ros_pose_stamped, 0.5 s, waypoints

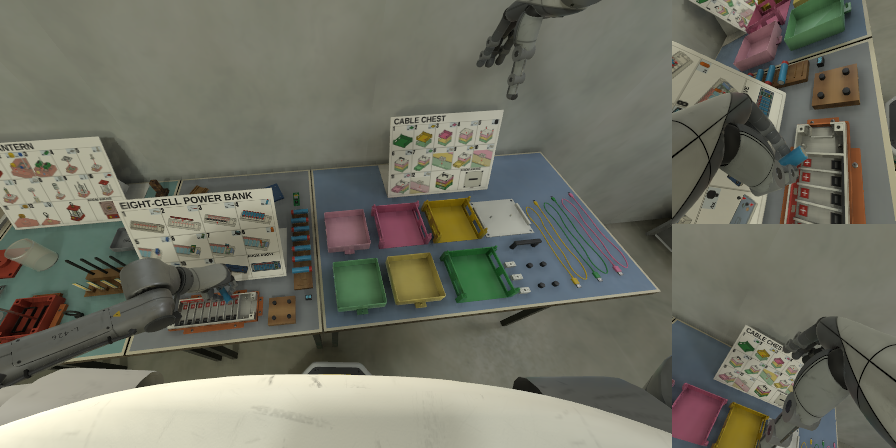R 630 -293 557, 0 0 -100, 100 0 0, 104, tips 9 -10 133, 25 112 135, 7 113 135, -11 113 131. L 367 322 76, -6 9 -99, -65 75 11, 5, tips 16 -36 134, 17 -65 135, 7 -49 68, -11 -46 60. Base. Camera 126 2 789, 57 1 -82, 1 -100 0
right_pose: {position: {x: 0.6296, y: -0.2925, z: 0.5571}, orientation: {x: -0.707, y: -0.707, z: 0.000, w: 0.001}}
right_gripper: {position: 0.1037}
right_thumb: {thumb_x: 0.0088, thumb_y: -0.0100, thumb_z: 0.1331}
right_index: {index_x: 0.0249, index_y: 0.1122, index_z: 0.1349}
right_middle: {middle_x: 0.0065, middle_y: 0.1127, middle_z: 0.1353}
right_ring: {ring_x: -0.0114, ring_y: 0.1131, ring_z: 0.1313}
left_pose: {position: {x: 0.3674, y: 0.3217, z: 0.0756}, orientation: {x: 0.351, y: -0.935, z: -0.051, w: 0.015}}
left_gripper: {position: 0.0045}
left_thumb: {thumb_x: 0.0162, thumb_y: -0.0360, thumb_z: 0.1338}
left_index: {index_x: 0.0168, index_y: -0.0646, index_z: 0.1353}
left_middle: {middle_x: 0.0068, middle_y: -0.0487, middle_z: 0.0680}
left_ring: {ring_x: -0.0112, ring_y: -0.0464, ring_z: 0.0602}
base: {forward: 0.0000, left: 0.0000, turn_left: 0.000}

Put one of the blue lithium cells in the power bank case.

right_pose: {position: {x: 0.6299, y: -0.2925, z: 0.5569}, orientation: {x: -0.707, y: -0.707, z: 0.000, w: 0.002}}
left_pose: {position: {x: 0.3328, y: 0.4441, z: 0.0639}, orientation: {x: 0.107, y: -0.991, z: -0.082, w: 0.009}}
left_gripper: {position: 0.0000}
left_thumb: {thumb_x: 0.0171, thumb_y: -0.0528, thumb_z: 0.1290}
left_index: {index_x: 0.0196, index_y: -0.0480, index_z: 0.1294}
left_middle: {middle_x: 0.0068, middle_y: -0.0488, middle_z: 0.0680}
left_ring: {ring_x: -0.0111, ring_y: -0.0458, ring_z: 0.0604}
base: {forward: 0.0000, left: -0.0001, turn_left: 0.000}
